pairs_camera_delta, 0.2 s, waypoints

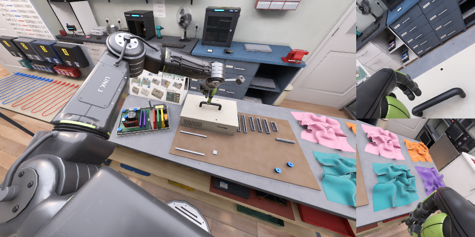R 567 244 253, 0 67 74, 89 -34 31, 0, tips 14 43 123, 24 50 125, 6 51 126, -10 41 60, -21 40 55. L 164 -105 643, 0 67 74, -13 74 -66, 38, tips 15 -20 124, 24 -73 125, 6 -73 125, -10 -40 66, -21 -39 59. Base. Head 28 48. Camera 571, 0 -67 -74

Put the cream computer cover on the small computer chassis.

R: position x=+0 y=+0 z=+0 thumb thumb_x=+2 thumb_y=+3 thumb_z=-1 index index_x=+0 index_y=-1 index_z=+0 middle middle_x=+0 middle_y=-2 middle_z=-1 ring ring_x=+0 ring_y=+0 ring_z=+0 little little_x=+0 little_y=+0 little_z=-1 | L: position x=+12 y=+11 z=+10 rotation rx=+0.0 ry=+0.0 rz=+0.1 grip=+1 thumb thumb_x=+0 thumb_y=+0 thumb_z=+0 index index_x=+0 index_y=+0 index_z=+0 middle middle_x=+0 middle_y=+0 middle_z=+0 ring ring_x=+0 ring_y=+0 ring_z=+0 little little_x=+0 little_y=+0 little_z=+0 | base forward=+0 left=+0 turn_left=+0.0
